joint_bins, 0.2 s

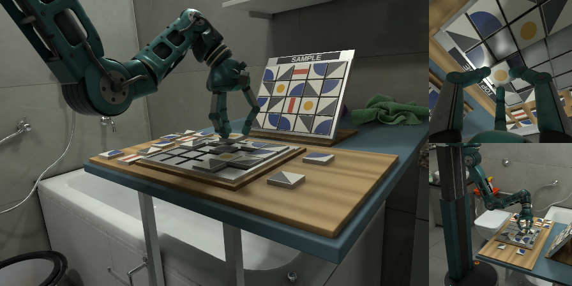R joints -12 19 102 -36 -97 -128, 511 21 71, 3 0 -100, -61 79 -2, 41, tips 0 -29 153, 23 13 151, -26 15 153. Torso joints 732. Base. Camera 43 -473 211, 62 75 -24, 75 -65 -8

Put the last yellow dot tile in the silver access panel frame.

108 122 136 120 115 140 45 128 128 128 128 128 128 128 128 128 128 128 128 128
